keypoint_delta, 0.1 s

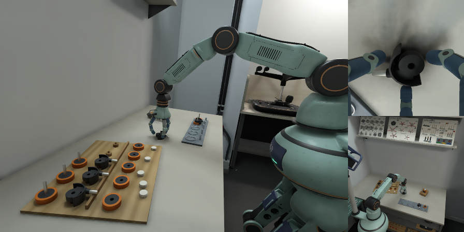R -41 360 864, 1 100 0, -36 1 93, 60, tips 0 -38 147, 33 19 147, -33 19 146. Base. Camera 391, 2 29 96, 100 -9 0

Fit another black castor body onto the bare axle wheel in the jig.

R500505500498500504502500496i500500500m500500500
